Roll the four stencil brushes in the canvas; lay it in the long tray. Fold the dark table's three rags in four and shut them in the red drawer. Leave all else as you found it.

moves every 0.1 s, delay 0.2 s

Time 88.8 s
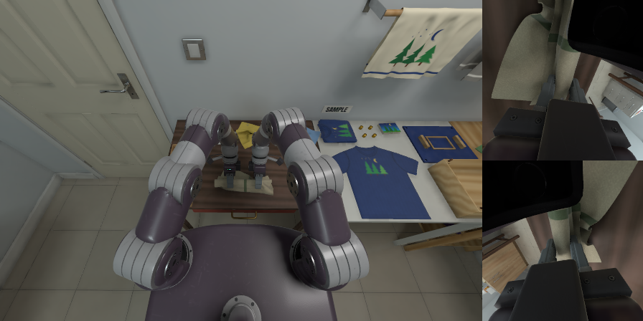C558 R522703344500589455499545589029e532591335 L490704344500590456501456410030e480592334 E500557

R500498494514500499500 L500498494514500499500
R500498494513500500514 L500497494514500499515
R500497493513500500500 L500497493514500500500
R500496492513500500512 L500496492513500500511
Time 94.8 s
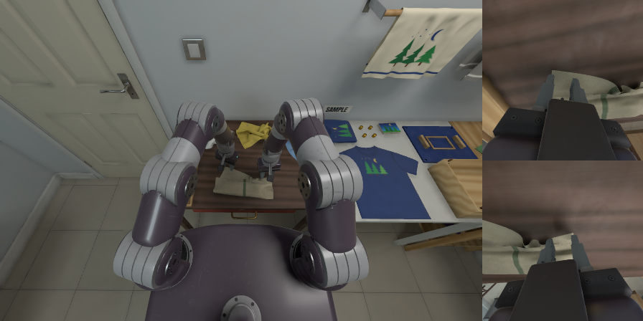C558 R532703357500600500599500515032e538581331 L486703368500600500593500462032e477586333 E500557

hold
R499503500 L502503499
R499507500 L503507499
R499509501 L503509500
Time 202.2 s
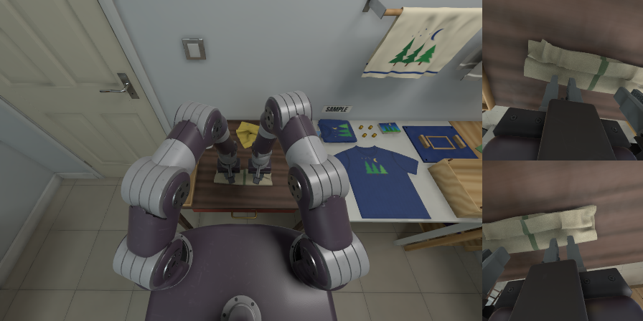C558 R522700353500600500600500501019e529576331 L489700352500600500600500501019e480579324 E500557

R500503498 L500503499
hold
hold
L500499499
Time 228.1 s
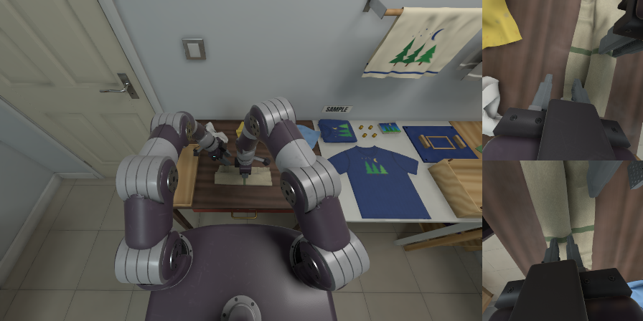C558 R507699356500600500499500600017e521579328 L487698375549587500501500400038e458592331 E500557

R500500494 L484490504500500511500
R500500496 L490493503500500508500
L495497500
R500499499500500500503
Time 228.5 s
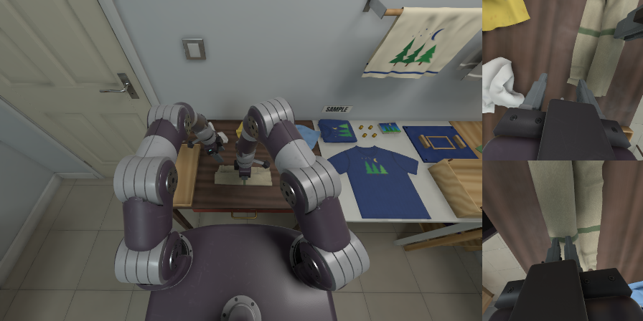C558 R506699353500600500499500600011e520578327 L477692378529596500501500400056e459586331 E500557

L500499499
R500499499500500500496
hold
hold
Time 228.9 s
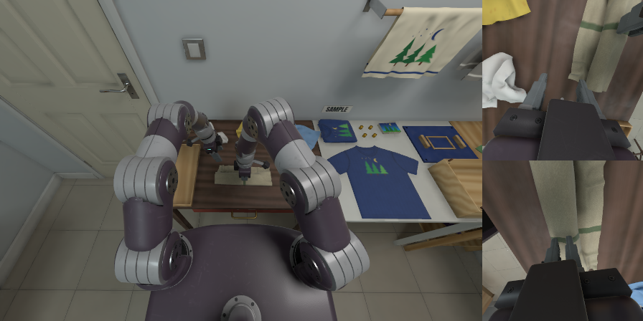C558 R506699353500600500499500600014e520578327 L476692378526597500501500400056e460585330 E500557

hold
hold
hold
L501499498
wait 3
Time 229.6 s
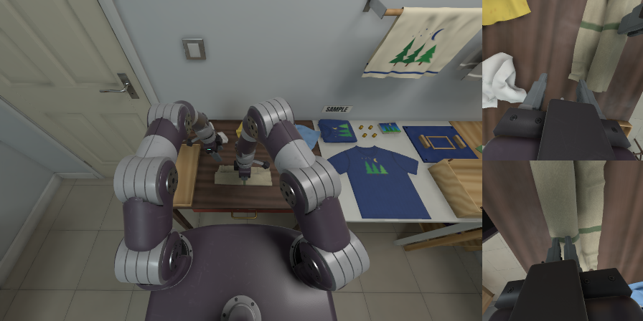C558 R506699353500600500499500600010e520578327 L476692378526597500501500400056e460585330 E500557

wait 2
R500500499
R500501499
hold
R501500501
R501500502
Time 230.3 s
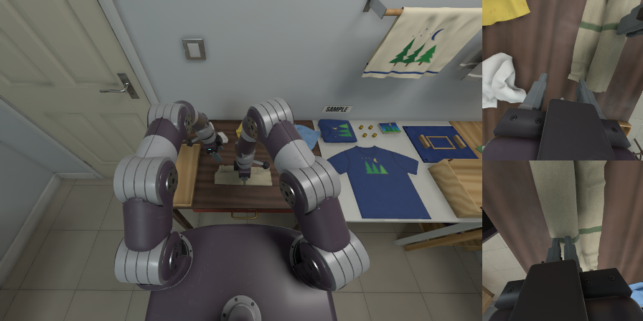C558 R506700353500600500499500600010e520579327 L476692378526597500501500400056e460585330 E500557

R501500504
R501501506
R500501507
R500500508
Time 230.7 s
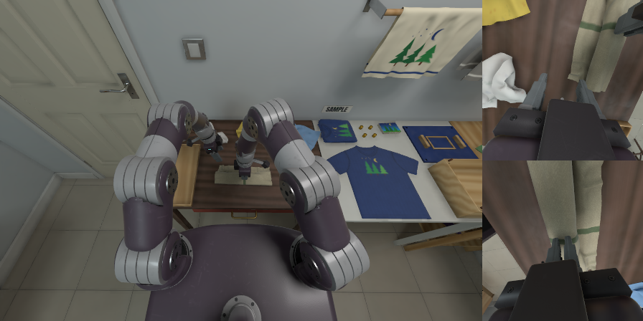C558 R506700355500600500499500600010e520579327 L476692378526597500501500400056e460585330 E500557

R501500510
R501499512
R501500512
R501500512
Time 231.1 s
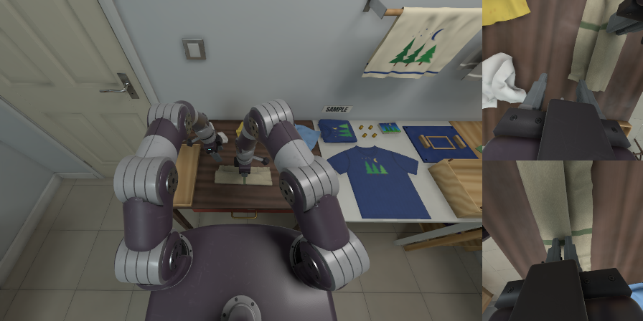C558 R506700358500600500499500600010e521581328 L476692378526597500501500400056e460585330 E500557

R501500512
R500500512
R500500512
R501500511
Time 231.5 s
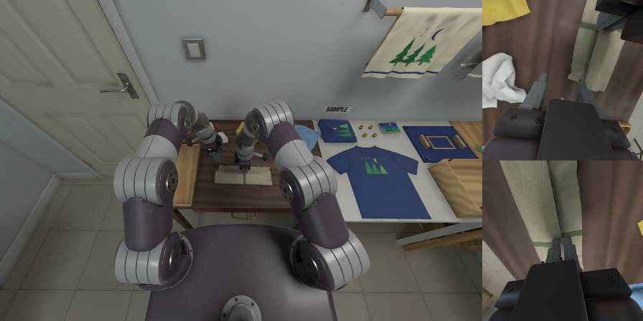C558 R506701364500600500499500600010e522583330 L476692378526597500501500400056e460585330 E500557

R501500509
R501500508
R501500507
R500500505
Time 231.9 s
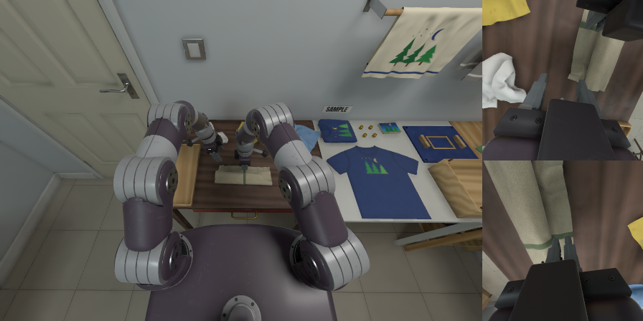C558 R506701369500600500499500600010e522586332 L476692378526597500501500400056e460585330 E500557

R500500502
R500500500
hold
hold
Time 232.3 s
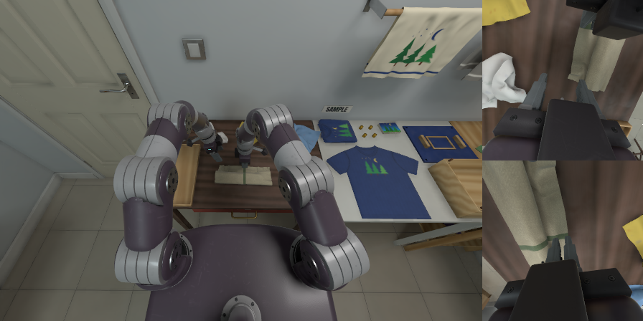C558 R506702371500600500499500600010e523588332 L476692378526597500501500400056e460585330 E500557

hold
R500496494500500500503
R500492488500500500495
R500489480
R499488473
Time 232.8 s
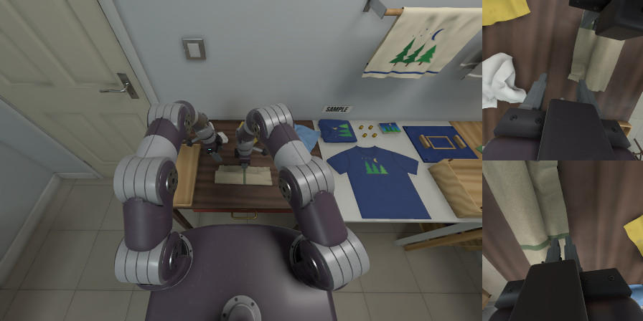C558 R506701369500600500499500600013e522587332 L476692378526597500501500400056e460585330 E500557

R499492466500499500500
R499498462
R500503462500500500500
R500506466
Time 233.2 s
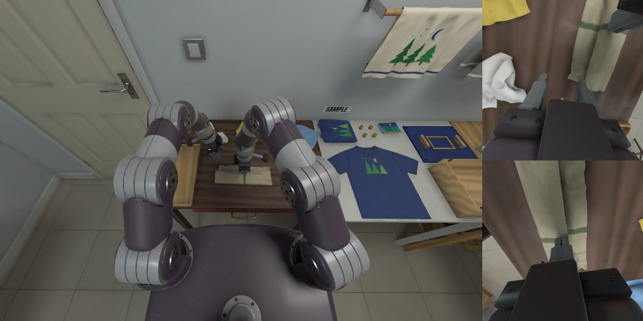C558 R506697360500600500499500600001e521579328 L476692378526597500501500400056e460585330 E500557

R500510473
R500514481
R500516489
R500515494
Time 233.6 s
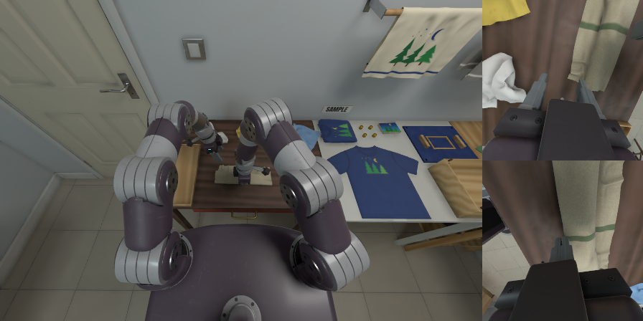C558 R506701345500600501499499600001e518577324 L476692378526597500501500400056e460585331 E500557

R500511497
R501507498
R501504499
hold
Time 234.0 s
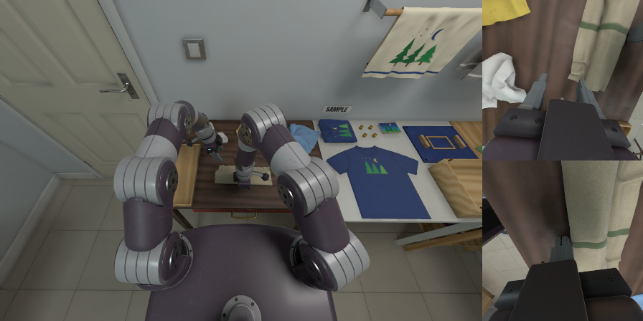C558 R506707343500600500499500600001e516582325 L476692378526597500501500400056e460585330 E500557

R500499500
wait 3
R500498502
R500497506
R501496508
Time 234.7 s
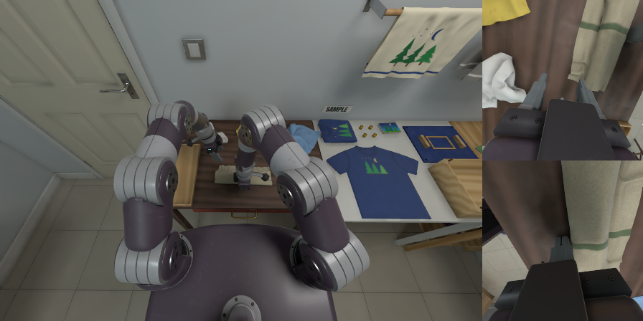C558 R506707343500600500499500600001e516583326 L476692378526597500501500400056e460585330 E500557

R501496507
R501495508
R501494508
R501495509
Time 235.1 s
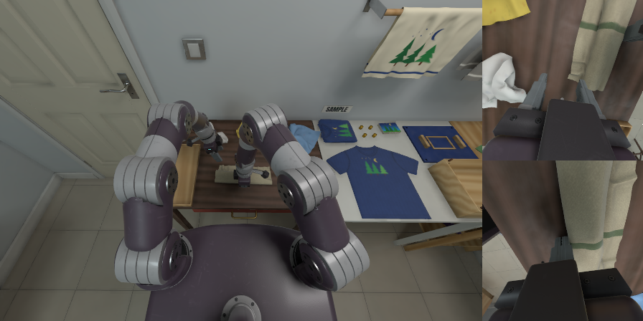C558 R506706346500600500499500600001e517582326 L476692378526597500501500400056e460585330 E500557

R500496510
R501497510
R501497511
R501498511
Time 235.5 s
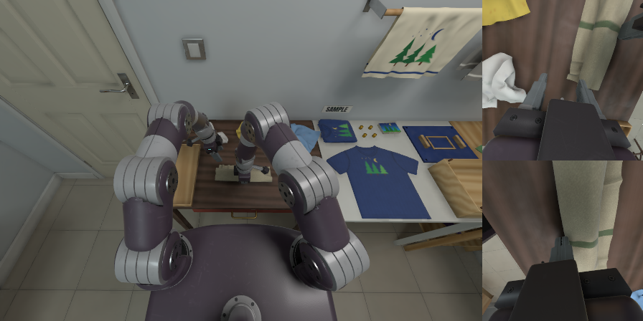C558 R506705350500600500499500600001e518582327 L476692378526597500501500400056e460585330 E500557

R500499512
R501500512
R501500512
R501500512
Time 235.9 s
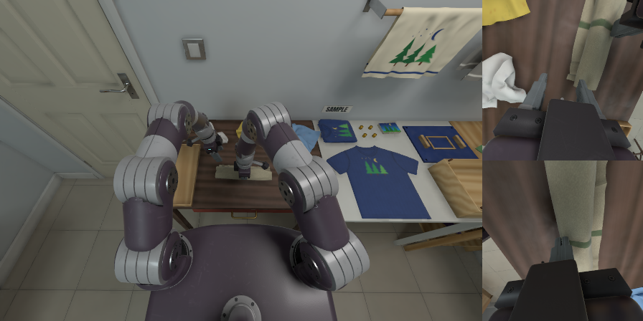C558 R506704356500600500499500600001e520583328 L476692378526597500501500400056e460585330 E500557

R501500511
R501500506
hold
hold
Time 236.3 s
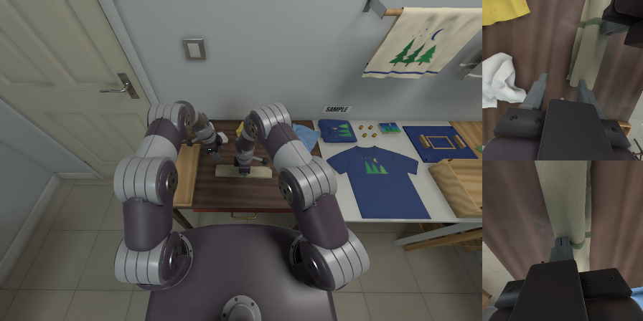C558 R506704360500600500499500600001e521585330 L476692378526597500501500400056e460585330 E500557

hold
hold
R500498498
R500496496
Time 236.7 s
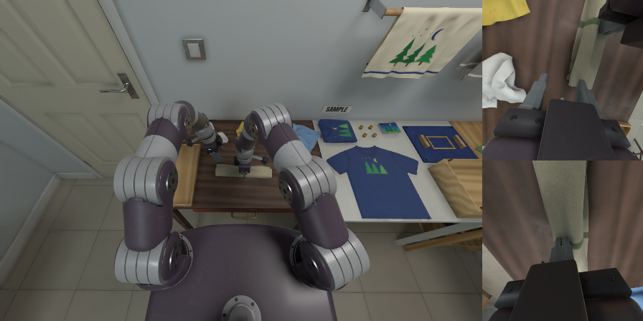C558 R506704362500600500499500600001e521585330 L476692378526597500501500400056e460585330 E500557

R500495492
R501494487
R500497483
R500500482
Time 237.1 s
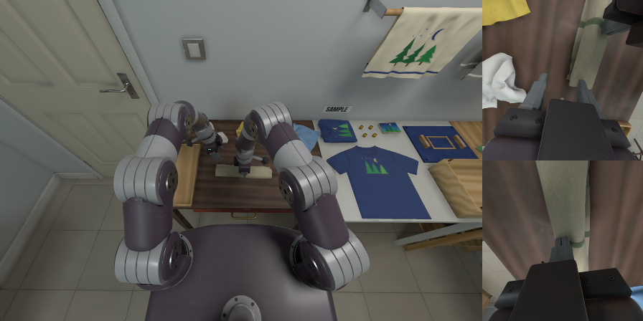C558 R506703360500600500499500600001e521583329 L476692378526597500501500400056e460585330 E500557

R500505485
R500508491
R500511496
R500510500
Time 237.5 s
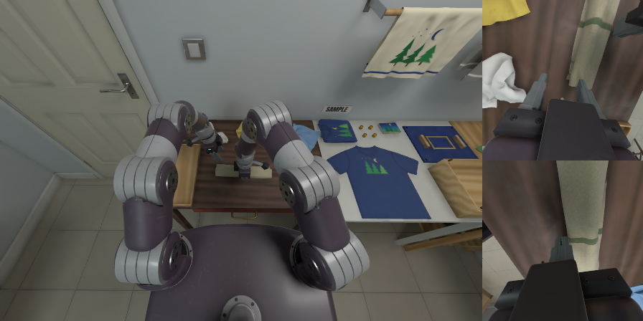C558 R506703354500600501499499600001e519581327 L476692378526597500501500400056e460585330 E500557

R501506503
R501501505
R501497507
R500495507
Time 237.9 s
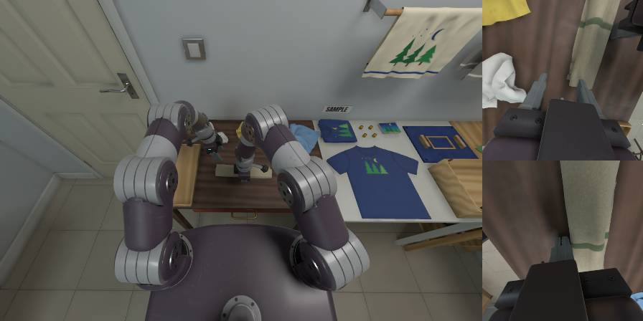C558 R506707353500600500499500600001e519585328 L476692378526597500501500400056e460585330 E500557

R500495507
R501495508
R501495509
R501496509
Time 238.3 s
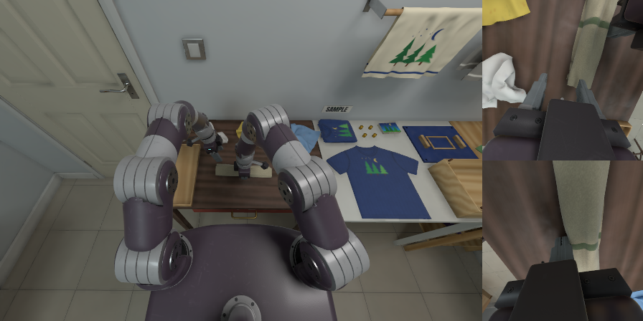C558 R506706357500600500499500600001e520585329 L476692378526597500501500400056e460585330 E500557

R501497509
R501497510
R500497511
R500499511
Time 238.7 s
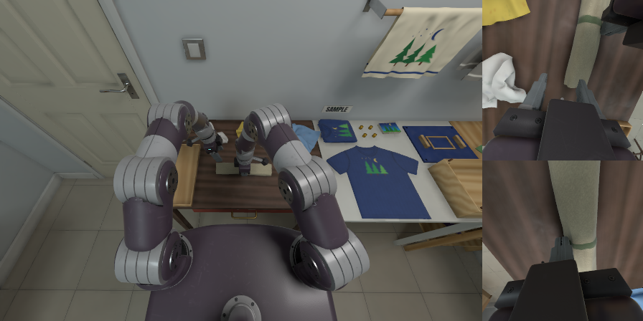C558 R506704361500600500499500600001e521585330 L476692378526597500501500400056e460585330 E500557

R501500509
R501500507
hold
R500500500
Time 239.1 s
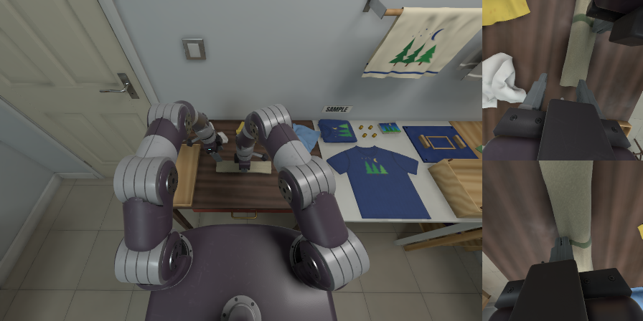C558 R506704365500600500499500600001e521587331 L476692378526597500501500400056e460585330 E500557

hold
hold
hold
hold
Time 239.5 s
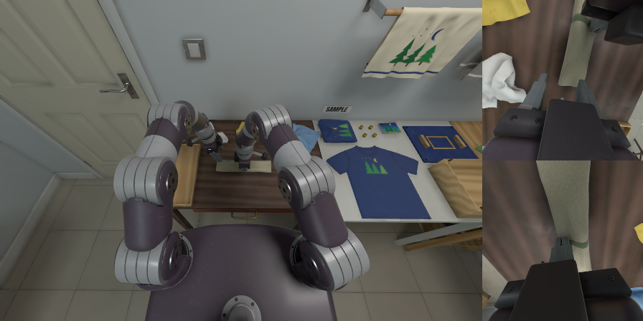C558 R506704367500600500499500600001e522587331 L476692378526597500501500400056e460585330 E500557

hold
hold
hold
hold
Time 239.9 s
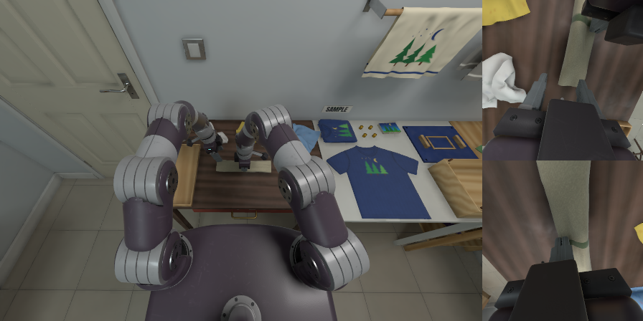C558 R506704366500600500499500600001e522587331 L476692378526597500501500400056e460585330 E500557

hold
hold
hold
hold
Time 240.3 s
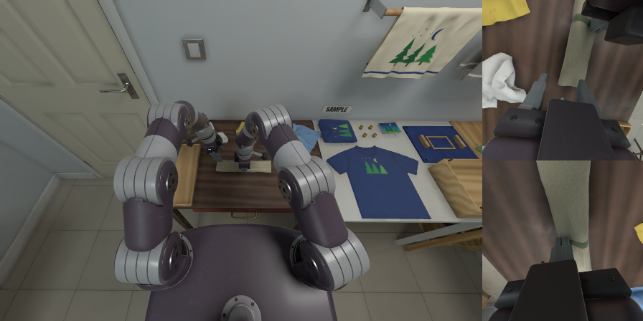C558 R506704366500600500499500600001e522587331 L476692378526597500501500400056e460585330 E500557

hold
hold
hold
hold
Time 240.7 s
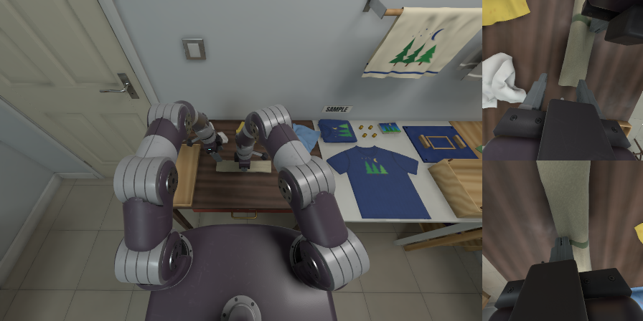C558 R506704366500600500499500600001e522587331 L476692378526597500501500400056e460585330 E500557

hold
hold
hold
hold
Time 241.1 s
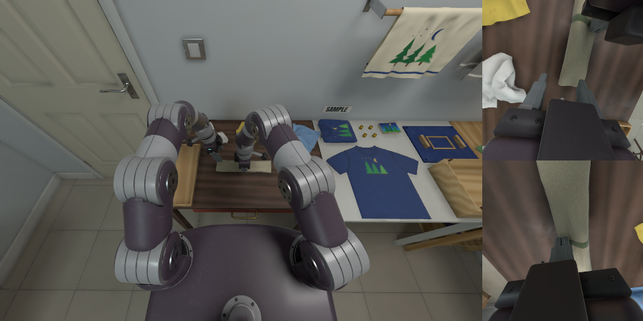C558 R506704366500600500499500600001e522587331 L476692378526597500501500400056e460585330 E500557

hold
hold
hold
hold
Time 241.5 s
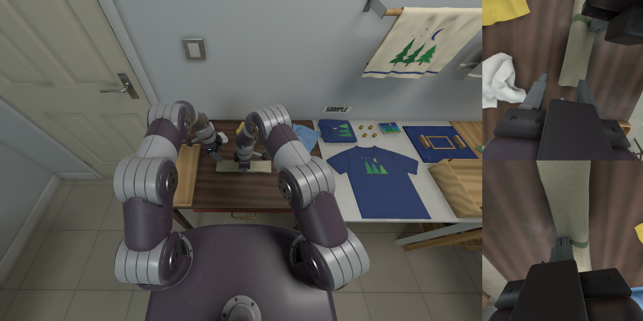C558 R506704366500600500499500600001e522587331 L476692378526597500501500400056e460585330 E500557

hold
hold
hold
hold
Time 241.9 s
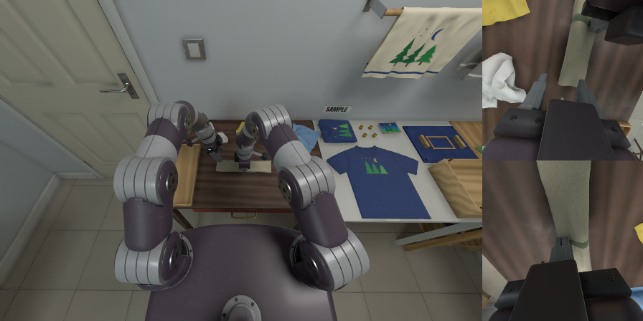C558 R506704366500600500499500600001e522587331 L476692378526597500501500400056e460585330 E500557

hold
hold
hold
hold
